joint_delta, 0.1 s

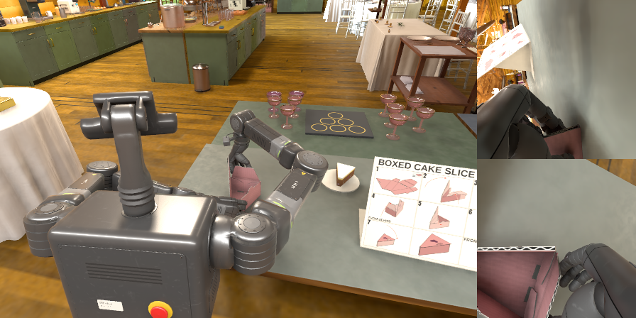R joints 96 28 -75 78 84 -96 -15, 553 -158 851, -23 -47 -85, 38 76 -53, 42, tips 14 18 124, 21 75 125, 4 75 125, -12 76 122, -28 78 109. L joints 85 17 -97 124 20 -51 -1, 392 -142 805, 73 -27 -62, 35 94 0, 20, tips 15 -17 125, 21 -52 126, 6 -53 123, -13 -54 123, -27 -73 109. Torso joints 169. Base. Camera -343 -259 1508, 83 12 -54, 12 -99 -3

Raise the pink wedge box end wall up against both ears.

R497509505513491498602499t502500500i500500500m500500500r500500500l500499500 L497502497496502506500485t509456484i498529484m500510494r500503499l500500500 B500500500
